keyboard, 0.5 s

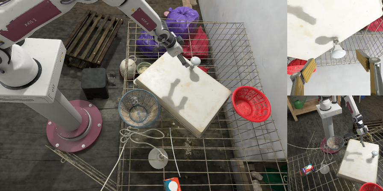R 283 704 581, 63 76 16, -25 0 97, 105. Camera 1510, 7 90 43, 100 -8 0

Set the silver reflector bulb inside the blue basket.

> d30 f13 w12 l1
